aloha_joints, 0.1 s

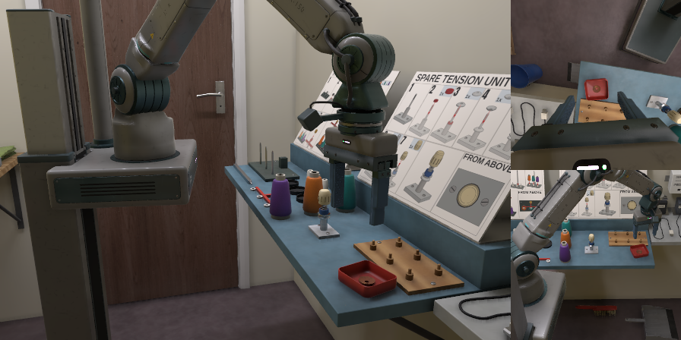R joints 48 43 1 87 -1 50 -71, 455 -421 143, 0 1 -100, -41 91 1, 80. Torso joints 557. Base. Camera 255 -1034 365, 7 97 -25, 100 -7 -1
[0.832, 0.744, 0.019, 1.522, -0.012, 0.881, -1.232, 0.73, 0.557, 0.000, 0.000, 0.000]

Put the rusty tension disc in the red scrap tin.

done
